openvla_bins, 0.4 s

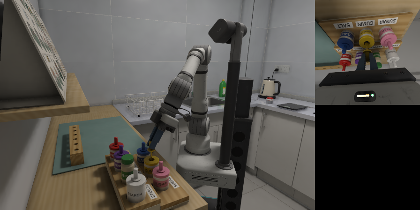R -21 141 655, -45 89 -1, 43 21 -87, 11. Base. Camera 435, 0 -97 -24

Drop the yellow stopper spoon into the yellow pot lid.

128 153 134 128 128 128 65 128 128 128
